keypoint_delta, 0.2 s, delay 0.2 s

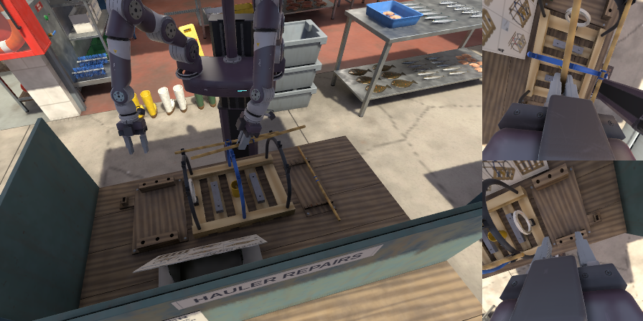R -446 700 695, 2 94 -34, -100 -1 -6, 48. L -32 677 680, -35 93 -12, -33 0 95, 11. Base. Camera 1033, -4 75 66, 100 5 0

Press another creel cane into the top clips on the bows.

R500500500 L447518499502499499491499518 B500500500
